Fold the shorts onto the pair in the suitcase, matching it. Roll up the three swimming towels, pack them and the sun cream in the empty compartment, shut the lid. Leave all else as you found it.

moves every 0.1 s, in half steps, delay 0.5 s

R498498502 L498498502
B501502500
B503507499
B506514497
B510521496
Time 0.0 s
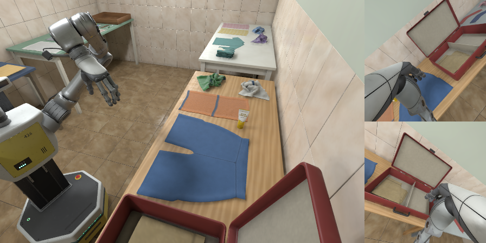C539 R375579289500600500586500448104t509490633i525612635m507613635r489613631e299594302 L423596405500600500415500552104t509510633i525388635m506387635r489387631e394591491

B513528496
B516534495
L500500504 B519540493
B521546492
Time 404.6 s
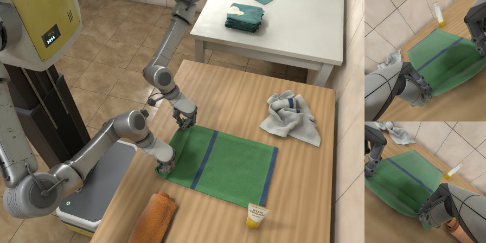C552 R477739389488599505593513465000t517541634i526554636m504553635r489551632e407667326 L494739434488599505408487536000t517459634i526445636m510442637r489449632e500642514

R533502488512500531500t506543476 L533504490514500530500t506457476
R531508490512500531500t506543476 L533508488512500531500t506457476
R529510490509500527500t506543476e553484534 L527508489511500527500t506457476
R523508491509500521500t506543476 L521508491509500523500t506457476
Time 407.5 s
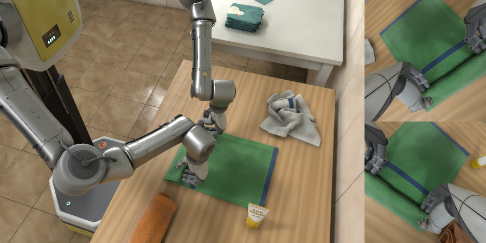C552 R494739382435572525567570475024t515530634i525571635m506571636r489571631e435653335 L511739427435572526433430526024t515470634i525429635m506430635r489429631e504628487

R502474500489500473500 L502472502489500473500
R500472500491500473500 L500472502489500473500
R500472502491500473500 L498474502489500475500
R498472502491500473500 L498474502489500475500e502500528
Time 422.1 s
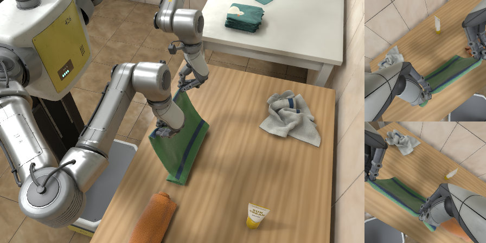C552 R479687392455586524581550471000t517543635i526554636m505554635r489551631e430644313 L495687434451586513421450535000t517458635i526446636m502448634r489451631e499595520

R454538518506498513500t506544475 L454538518505502511500t506457476
R456542518503500510500t506544475 L456544518503500510500t506457476
R458550517503500506500t506544475 L458550517501500506500t506457476
R462558515502500504500t506544475 L462558517503500506500t506457476
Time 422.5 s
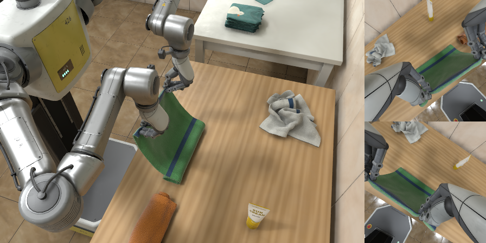C552 R465693397446580527576560474000t517543635i526554636m505554635r489551631e428648312 L482694440441579517428439533000t517458635i526446636m502448634r489451631e500597520

R467564512501500504500t506544475 L466564514t506457476
R473564511501500504500t506544475 L473564509500500502500t506457476e514554486
R479564509500500500500t506544475 L479564509t506457476e513554490
R483562506497500492500t506544475 L483564508497500494500t506457476
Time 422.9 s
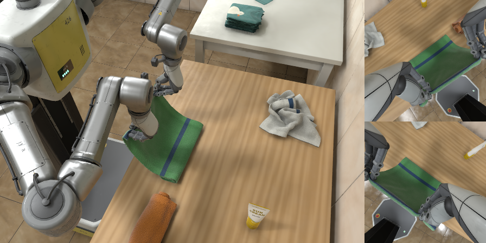C552 R454703402438573530569568477000t517543635i526554636m505554635r489551631e426655312 L470704444434573520434432531000t517458635i526446636m502448634r489451631e502603519

R483562506494500487500t506544475 L485562508494498487500t506457476
R487556506494502487500t506544475 L487554508494498487500t506457476
R491546505497502488500t506544475 L491546505495500489500t506457476
R494534503497500492500t506544475 L494536503495500491500t506457476
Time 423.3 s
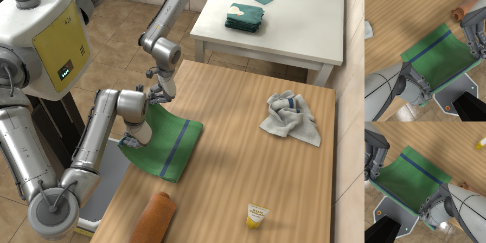C552 R447718404436570530567571478000t517543635i526554636m505554635r489551631e423666314 L464718447433571522436429531000t517458635i526446636m502448634r489451631e505614517

R496524501497500494500t506544475 L496524502497498494500t506457476
R498512500t506544475 L498512502t506457476
Rt506544475 Lt506457476
Rt506544475 Lt506457476
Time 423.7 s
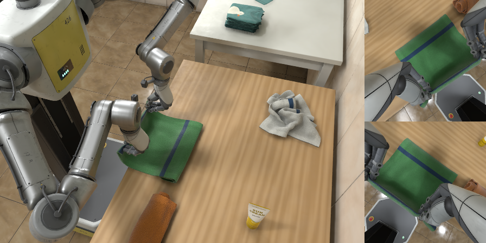C552 R445731405442576528573564476000t517543635i526554636m505554635r489551631e418676315 L461731448438576519431435532000t517458635i526446636m502448634r489451631e507628517

Rt506544475 Lt506457476
Rt506544475 Lt506457476
Rt506544475 Lt506457476
Rt506544475 Lt506457476
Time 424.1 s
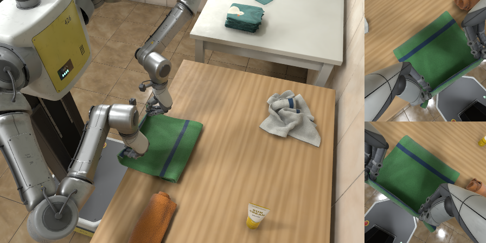C552 R444736405444579527575561475000t517543635i526554636m505554635r489551631e416680316 L461736448441578518428438533000t517458635i526446636m502448634r489451631e507636517

Rt506544475 L500500500t506457476
Rt506544475 Lt506457476
Rt506544475 L500498502t506457476
Rt506544475 Lt506457476
Rt506544475 Lt506457476
R500500500t506544475 L500500500t506457476
R508500497t506544475 L508500497t506457476
R519500494500500502500t506544475 L517500494500502502500t506457476
R529504488503500506500t506544475 L529502488503502506500t506457476e502480484
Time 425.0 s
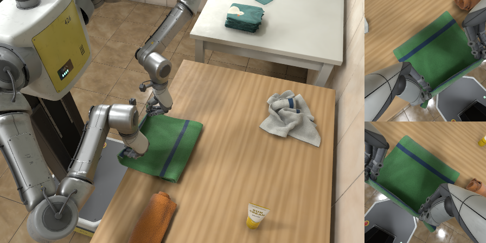C552 R444736405445579527575561475000t517543635i526554636m505554635r489551631e416680316 L461736448440578518428438533000t517458635i526446636m502448634r489451631e507636517

R536508485503500508500t506544475 L536508485503500508500t506457476e503478479
R538512485501500508500t506544475 L539512487505500507500t506457476
R537514489501500510500t506544475 L537514489505500507500t506457476
R527514493501500508500t506544475 L527514491505500505500t506457476
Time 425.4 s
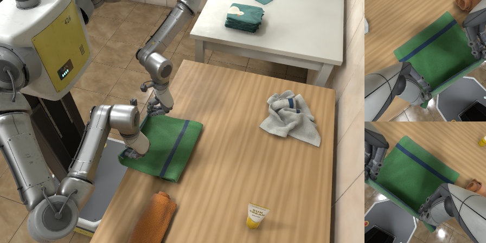C552 R445736405445579527575562475000t517543635i526554636m505554635r489551631e416680316 L462736448440578518428438533000t517458635i526446636m502448634r489451631e507635517

R517512494501500504500t506544475 L517512494t506457476
R508506497t506544475 L508506497502500500500t506457476
R500500500500500500500t506544475 Lt506457476
Rt506544475 Lt506457476
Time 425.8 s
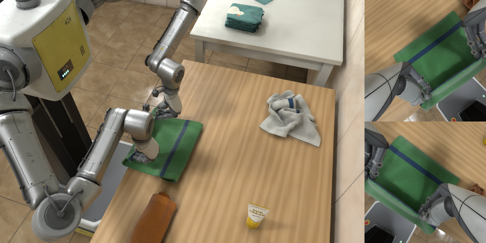C552 R453738402440575528571566476000t517543635i526554636m505554635r489551631e419678317 L470738445436574520432434532000t517458635i526446636m502448634r489451631e508632513

Rt506544475 Lt506457476
Rt506543476i492476487m501487493 Lt506458477i492525487m503509495r500497501
R500498500t503529485i495487493m501495496r500506501 L500498502t503471486i495514493m503503497r500495501
R500496500500500498500t500504496i499506500m502509499r500516501 Lt500495497i499496499m503490501r500485501
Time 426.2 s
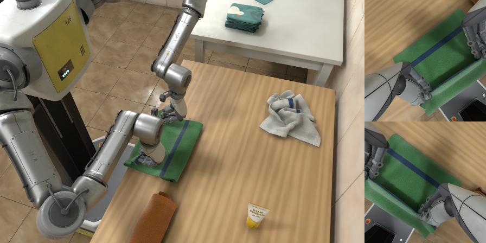C552 R457740401437572529568569477000t517543635i526554636m505554635r489551631e421678318 L474740443434572522434431530000t517458635i526446636m502448634r489451631e508632510

R502494500t498487499i500515499m503516500r500519501 L500496500498500498500t498512499i500484500m502486500r500481501
R502494500498500498500t497483501i501518500m502517501r500511500 L502494500t497516500i502482500m502482502r500486500
R502496500498500496500t497482502i500513499m501514501r500508500 L502494500499500496500t497518501i500487498m501484501r500490499
R500496500t499493501i500505500m500505501 L502494500499500496500t499507501i500496499m500493501r500495499
R500496500500500498500t500499500i500498500 Lt500500501i500502499m500499500
